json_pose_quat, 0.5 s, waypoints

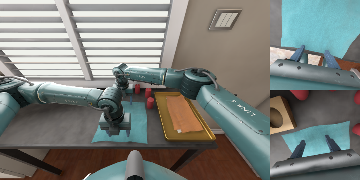R 502 64 37, 0 -1 -100, -1 -100 1, 68. L 311 70 37, 0 -1 -100, -1 -100 1, 68. Base. Head 0 38. Camera 115 0 436, 79 0 -62, 0 -100 0
{"right": {"position": [0.502, 0.064, 0.037], "rotation": [0.004, 1.000, -0.004, 0.001], "gripper": 0.068}, "left": {"position": [0.311, 0.070, 0.037], "rotation": [0.003, 1.000, -0.004, 0.001], "gripper": 0.068}, "base": [0.000, 0.000, 0.000], "head": [0.000, 0.664]}

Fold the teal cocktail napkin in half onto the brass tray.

{"right": {"position": [0.503, 0.061, 0.013], "rotation": [0.002, 1.000, -0.004, 0.004]}, "left": {"position": [0.311, 0.069, 0.014], "rotation": [0.003, 1.000, 0.001, 0.005]}, "head": [-0.003, 0.665]}
